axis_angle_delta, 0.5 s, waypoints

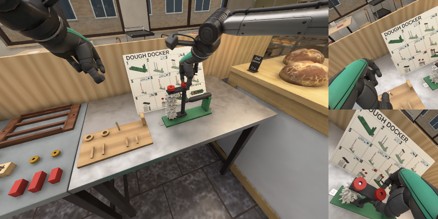R 653 15 190, 0 1 -100, 91 41 0, 19, tips 16 24 124, 15 72 125, 7 44 69, -10 42 62, -21 41 57. L 496 243 281, 13 -23 -96, -87 -50 0, 25, tips 16 -19 106, 16 -75 108, 7 -44 74, -10 -40 66, -21 -40 59. Base. Head 10 24. Camera 213 16 418, 75 16 -64, 17 -98 -5

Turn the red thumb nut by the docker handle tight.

right position: 0.0 0.0 0.0; rotation: 0.60 0.16 -0.78 0.2; gripper: 0.4; thumb: -1.6 1.1 -0.1; index: 1.5 -1.1 -0.1; middle: 0.0 0.0 0.0; ring: 0.0 0.0 0.0; little: 0.0 0.0 0.0
left position: 0.0 0.0 0.0; thumb: 0.0 0.0 0.0; middle: 0.0 0.0 0.0; ring: 0.0 0.0 0.0; little: -0.1 0.0 -0.1
base: 0.0 0.0 0.0
head: -0.1 0.0
